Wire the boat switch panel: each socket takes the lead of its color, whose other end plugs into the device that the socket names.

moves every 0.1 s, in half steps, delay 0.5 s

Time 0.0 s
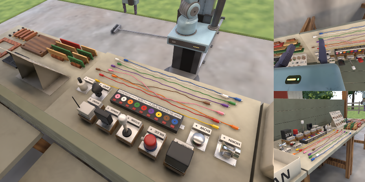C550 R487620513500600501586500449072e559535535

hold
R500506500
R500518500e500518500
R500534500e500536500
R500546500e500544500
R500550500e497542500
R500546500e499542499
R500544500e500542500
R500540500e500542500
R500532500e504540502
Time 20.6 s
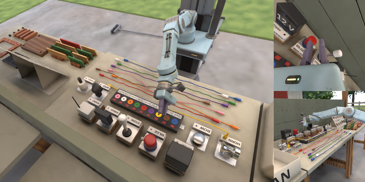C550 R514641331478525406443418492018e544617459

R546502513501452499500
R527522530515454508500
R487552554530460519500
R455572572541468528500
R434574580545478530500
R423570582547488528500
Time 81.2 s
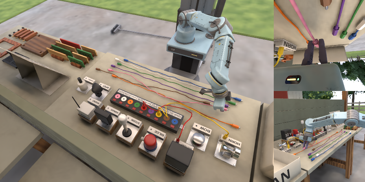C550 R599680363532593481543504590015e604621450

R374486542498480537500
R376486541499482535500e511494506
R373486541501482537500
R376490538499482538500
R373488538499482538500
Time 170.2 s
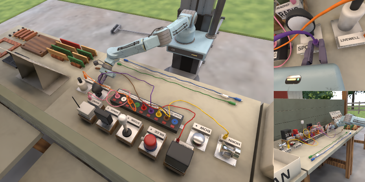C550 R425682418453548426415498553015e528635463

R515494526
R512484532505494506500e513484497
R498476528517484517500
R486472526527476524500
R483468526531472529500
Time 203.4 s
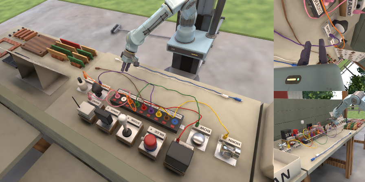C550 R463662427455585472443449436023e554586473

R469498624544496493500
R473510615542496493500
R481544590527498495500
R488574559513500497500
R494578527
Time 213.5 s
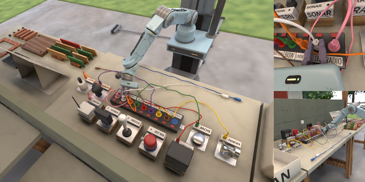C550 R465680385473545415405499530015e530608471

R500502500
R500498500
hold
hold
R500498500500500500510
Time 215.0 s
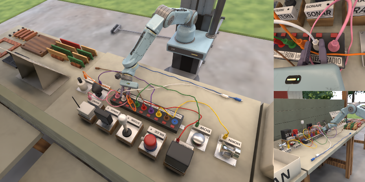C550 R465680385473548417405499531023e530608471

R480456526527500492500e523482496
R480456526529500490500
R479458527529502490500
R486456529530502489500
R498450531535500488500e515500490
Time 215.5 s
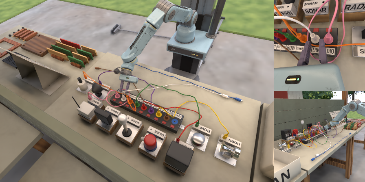C550 R463674394474557422405499530023e533600474

R511446533541502485500
R546464521538512480500
R580488506531524475500
R611502490520532474500
R623508485511538477500
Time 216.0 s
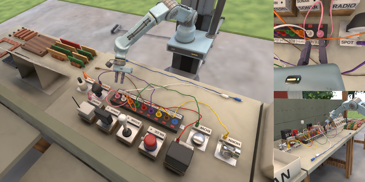C550 R459663401480576439405499530023e535598473

R629510482508538476500
R630510481507538475500
R626512485507538475500
R627512483508538476500
R629516482508538476500
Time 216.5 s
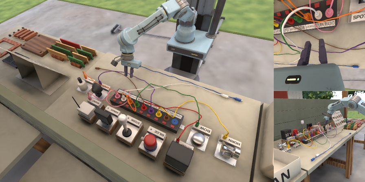C550 R477656404488593465413507548023e547595469

R627516483507538478500
R627516483507538478500
R629516482508538476500
R630518481507538475500
R629518482507538475500
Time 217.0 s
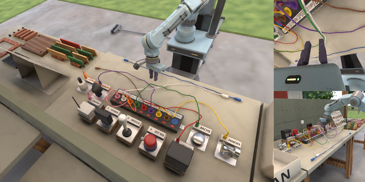C550 R512659399497597475438518576023e570589466

R626516482507538478500
R626516482507538478500
R627516481508538476500
R627516481508538476500
R627516481507540478500
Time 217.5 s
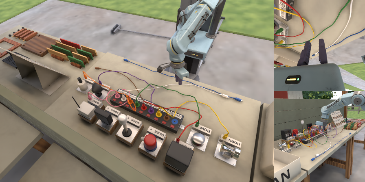C550 R550664394511597480477522595023e591587466

R629514482507538478500
R627516481508538476500
R626516479508538476500
R624518480507538478500
R622522480507538478500e554524503
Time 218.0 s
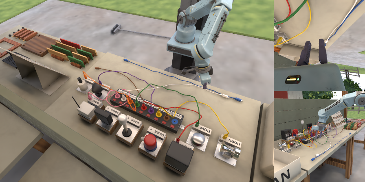C550 R581668390522596481513517598023e602587467

R596534484505524485500
R566542490500510494500
R537540494
R520532498
R504518499
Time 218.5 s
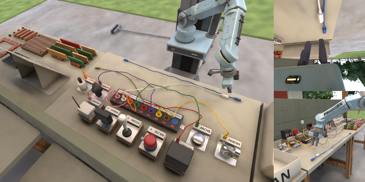C550 R619673384535591476552502585023e618592469

hold
R500500500
hold
R500502500
R497516503500496500500
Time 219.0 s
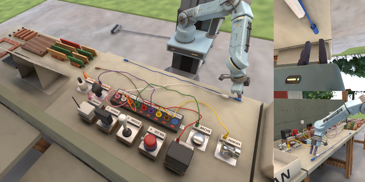C550 R629682383536590475556501583023e623598467

R497534505501492499500
R498540504501492499500
R499536501500494500500
R500530500
R500522500
R500510500
hold
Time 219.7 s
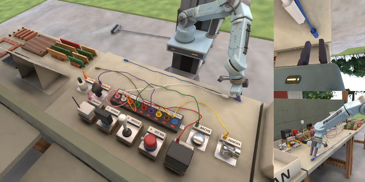C550 R629687383537590477553500585023e623601465

R500504500501500501477
hold
hold
hold
hold
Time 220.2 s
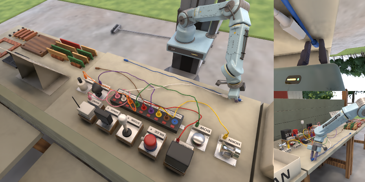C550 R628692383538590477551500586023e623603463

hold
hold
R500504500500500500500
hold
hold
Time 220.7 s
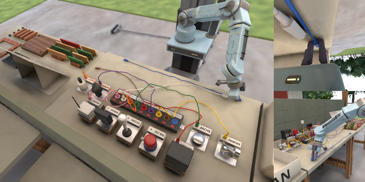C550 R628692383537590478551500586015e623603463

R497482500501498501500
R490454498500496506500
R471426494495486518500
R450420489492474534500
R423428480490470543500
R404442476489468545500
R395452473490468543500
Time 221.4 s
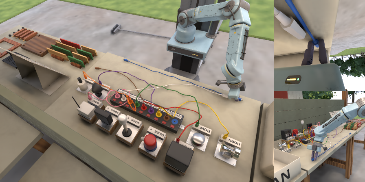C550 R628691383537590478551500586015e622603464

R391454471490468543500
R391456471490468543500
R391456471489468545500
R391458468489468545500
R393460467488470543500
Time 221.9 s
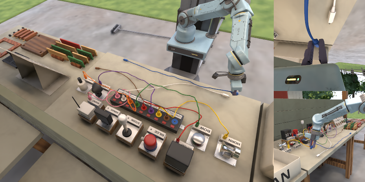C550 R609671378511597476524521595015e621597466

R392462465488470543500
R389466462489468545500
R389470459490468543500
R389470457489468545500
R394470453489468545500
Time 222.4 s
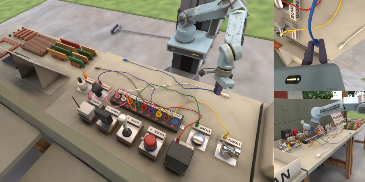C550 R580659370481592466484531594015e616599463

R398476449489468545500
R407498446488468543500
R419524449488468543500
R450550464489470539500
R480568483492474534500
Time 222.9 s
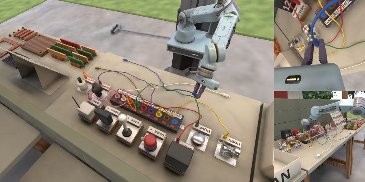C550 R551650359459576449445525580015e605603457

R498572494493480528500
R500578497496488517500
R501570499
R503554497
R501536499
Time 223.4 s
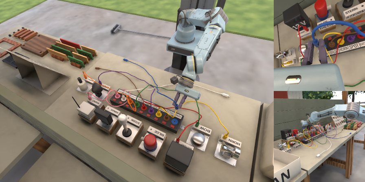C550 R531654347453555431420507560015e594609453

R500516500500500500500
hold
hold
R507510499
R513520497
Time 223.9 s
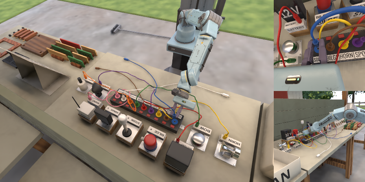C550 R531673346453546425414498552015e587613451

R511520498
R503512500
R500510500
R500514500
R500516500
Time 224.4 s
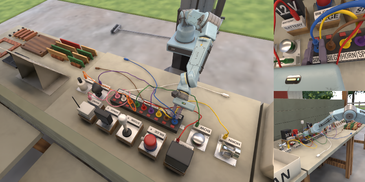C550 R531675346453546425414498552015e587613451

R500522500
hold
hold
hold
R500522500
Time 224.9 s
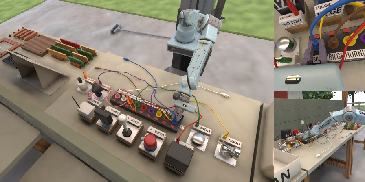C550 R533678346453546425415498552015e587616450

R500528500
R500532500
R500534500e507522493
R500534500e509522492
R500526500e506516495
Re503512497
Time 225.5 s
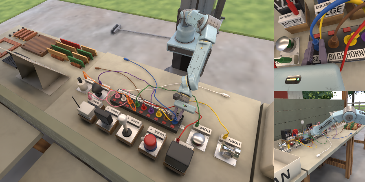C550 R533679346453545424415498552015e586616450

hold
hold
R500520500
R500514500
R500506500
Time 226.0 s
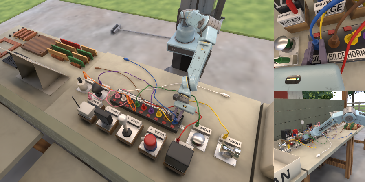C550 R533680346453544424415498552015e587617449

R500500500
R501498501
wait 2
R501498501500500500510
R501498501500500500508
hold
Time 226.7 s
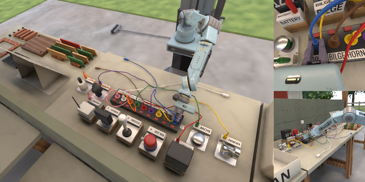C550 R533680346453546425415498552015e588617449

hold
R501500501
R500502506
R503500513
R513494526
R522480528507500496500
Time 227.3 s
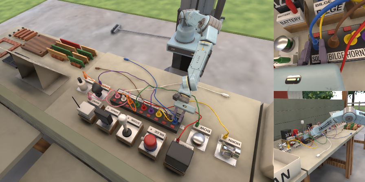C550 R533680346453546425415498552023e588617449

R527462519519500488500
R532450509526500485500
R534446508529500482500
R534448508531500481500
R527448516534502478500
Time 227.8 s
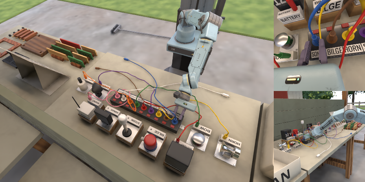C550 R535679350453547425414498552023e588613451

R524446527535502477500
R515446538537498478500
R493462555542490484500
R469484573542480490500
R448500589537470497500
